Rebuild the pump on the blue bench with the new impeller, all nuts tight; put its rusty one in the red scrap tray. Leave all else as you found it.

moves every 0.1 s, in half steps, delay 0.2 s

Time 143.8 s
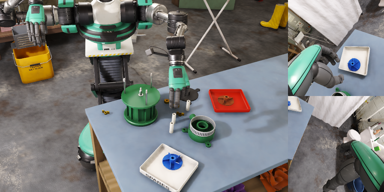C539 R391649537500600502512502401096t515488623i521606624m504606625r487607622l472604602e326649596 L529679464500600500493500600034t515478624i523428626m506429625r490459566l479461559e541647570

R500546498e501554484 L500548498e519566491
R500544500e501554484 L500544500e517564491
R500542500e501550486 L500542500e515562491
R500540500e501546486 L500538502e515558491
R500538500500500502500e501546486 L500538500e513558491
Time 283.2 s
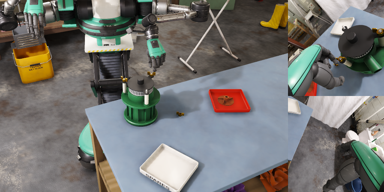C539 R391638538500600500513500401096t515488623i521606624m504606625r487607622l472604602e330646587 L511687538500600500468500595023t515483624i515431624m507457574r490460566l479461560e573645610

L456502501i500493501
L458500521i501496501
L475500536
L497498544i502503500
L517500539i501506499
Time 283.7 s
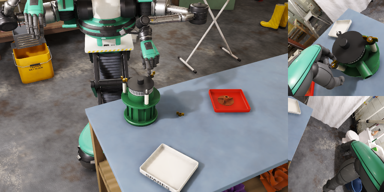C539 R391638537500600500513500401096t515488623i521606624m504606625r487607622l472604602e330647587 L503687538501600500468500595030t515482624i514418626m507457574r490460566l479461560e570645603

L534500525i501508499
L533490509i500508499
L522472498i499506499
L512466481
L505476458500500500500i499499500
